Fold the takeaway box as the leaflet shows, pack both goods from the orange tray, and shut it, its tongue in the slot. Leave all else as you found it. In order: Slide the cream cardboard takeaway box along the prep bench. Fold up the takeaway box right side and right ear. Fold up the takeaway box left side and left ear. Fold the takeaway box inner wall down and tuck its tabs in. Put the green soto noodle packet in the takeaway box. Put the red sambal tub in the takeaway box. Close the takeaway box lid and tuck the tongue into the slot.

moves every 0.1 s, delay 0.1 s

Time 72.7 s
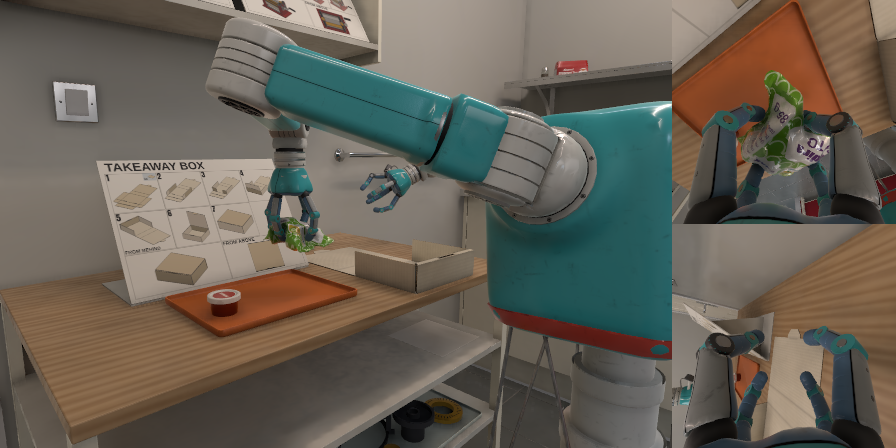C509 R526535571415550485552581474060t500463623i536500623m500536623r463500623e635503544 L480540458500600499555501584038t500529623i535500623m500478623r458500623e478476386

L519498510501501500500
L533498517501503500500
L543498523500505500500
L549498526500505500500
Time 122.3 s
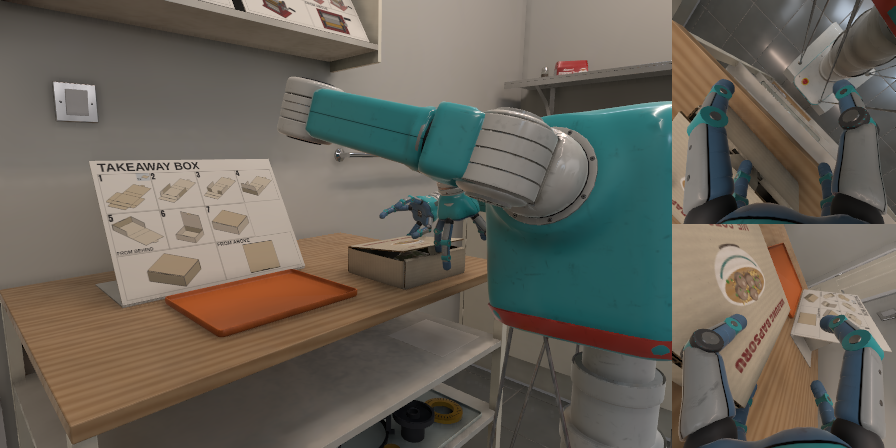C509 R541547523421534449439468572101t500442623i557500623m500556623r443500623e654538540 L569551468527596511565491425126t500572623i572500623m500432624r428500623e492484428

hold
Rt500494499 Lm500488494
L500498500m500487494
R500502499 L503498497
R500503499 L506497494m500487494
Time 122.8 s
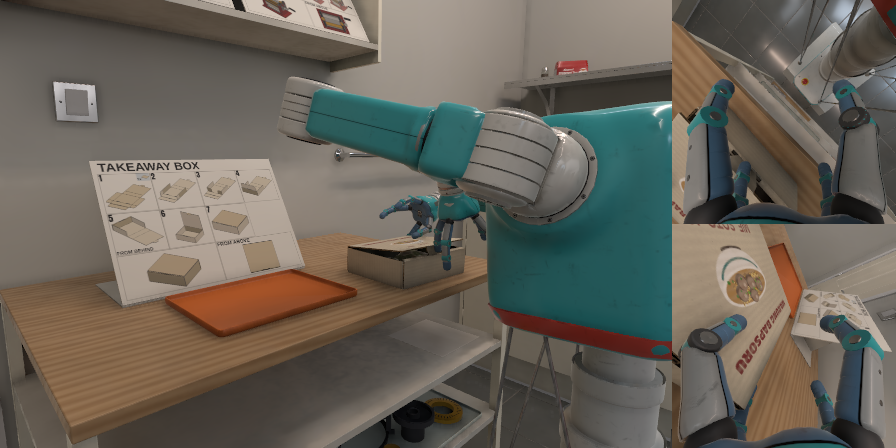C509 R541547523421534449439468572101t500442623i557500623m500556623r443500623e654538540 L569551467527596511565490425126t500572623i572500623m500429624r428500623e492484428

R501504499t500495499 L507494493
R501502499t500496500r501500501 L505489494m500494497
R500501499t500498500 L502482498m500505502
Rt500498500 L499480501m500509504
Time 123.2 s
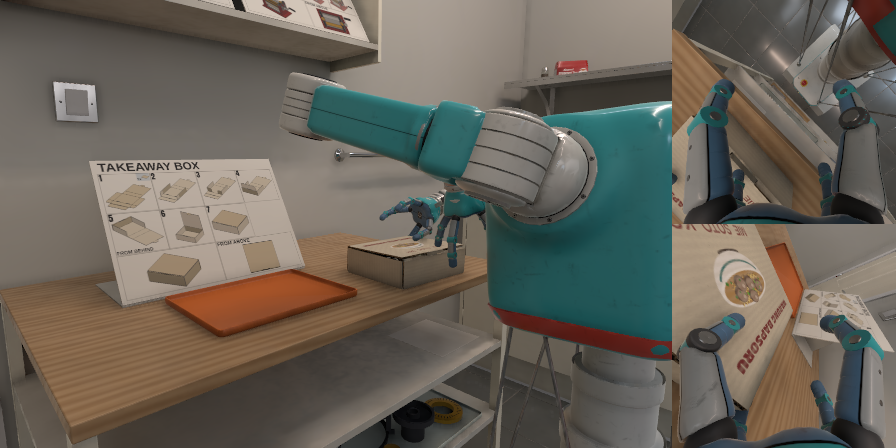C509 R541548523421534449439468572103t500440623i557500623m500556623r443500623e654538540 L571548465526596511565491425126t500572623i572500623m500418619r428500623e493482428

Rt500499500r501500500 L499487501m500509504
hold
Rt500500501
Rt500501500
L499499502
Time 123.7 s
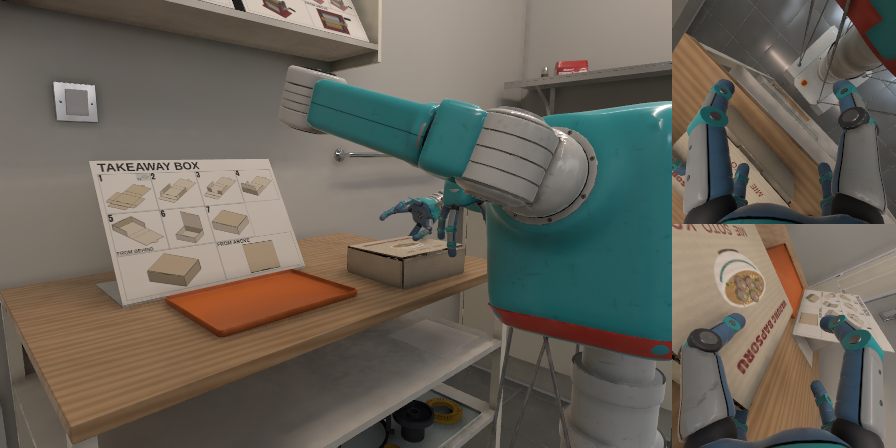C509 R541548523422534448439468572103t500440623i557500623m500556623r443500623e654538540 L570544466526596512565491425126t500572623i572500623m500427623r428500623e493480427

Rt500502500 L492501509
L487505514
Rt500503501 L488509512
L493512507
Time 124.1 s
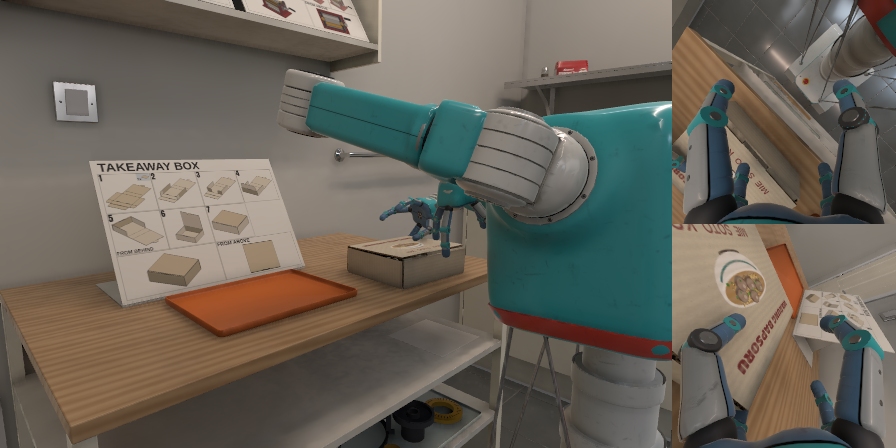C509 R541548523422534448438468572102t500441623i557500623m500556623r443500623e654538540 L567545469526596511565491425126t500572623i572500623m500428623r428500623e492482427

Rt500504501 L498511503
Rt500503500 L500508501
L500507500
Rt500502500 L500506499
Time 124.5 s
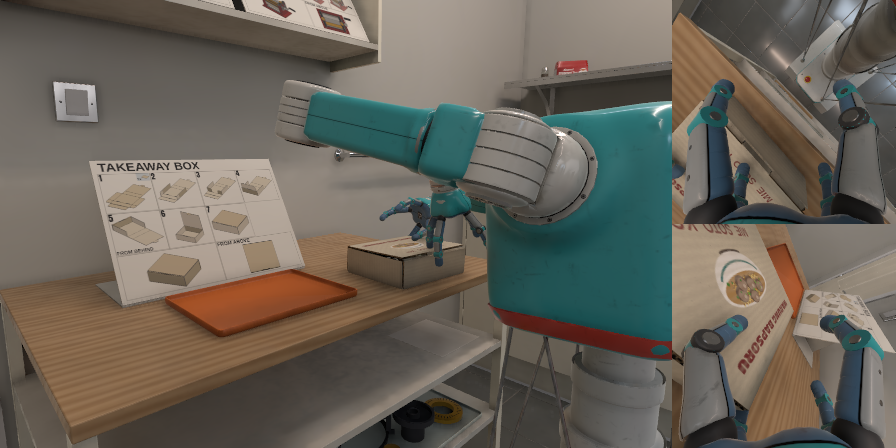C509 R541548523422534448438468572100t500443623i557500623m500556623r443500623e654538540 L566550471526596511565491425126t500572623i572500623m500428623r428500623e491486427

hold
hold
Lm500501501
Rt500499500 Lm500501501
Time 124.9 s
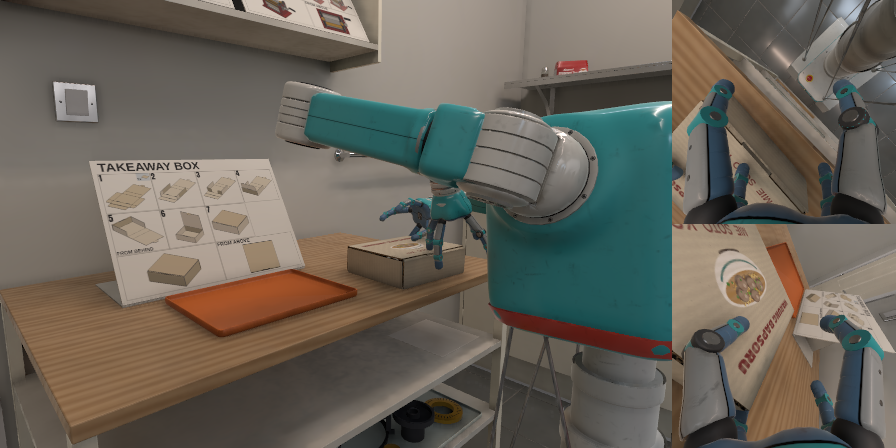C509 R541548523421534449439467572099t500444623i557500623m500556623r444500623e654538540 L566551471526596513565493424126t500572623i572500623m500427623r428500623e491486427

Rr500500499
Lm500502501
R499498500 L499500501e499498499
R498494503r499500500 L496492503
R497489505 L489485504
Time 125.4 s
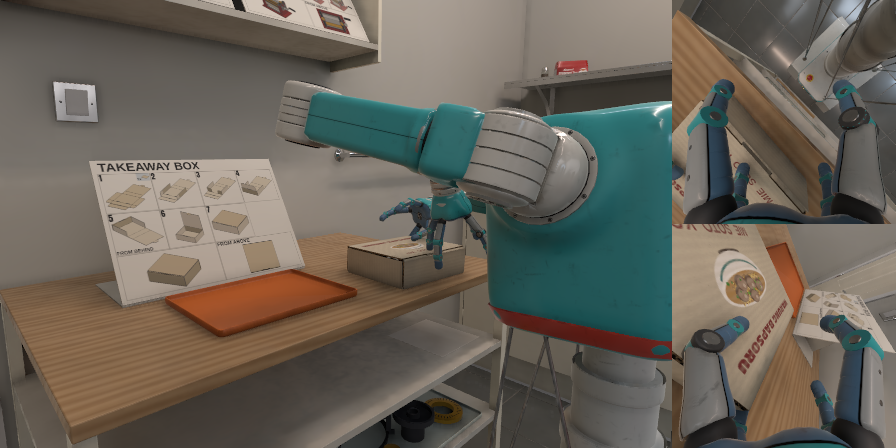C509 R541548523422534449439467572099t500444623i557500623m500556623r444500623e654538540 L565551472525596513565493424126t500572623i572500623m500428623r428500623e491485427

R498486506499500499500 L478481501
R502484507496500497500 L468482496m500499499
R510480509492500494500 L461484494
R517477511488500490500 L458485493
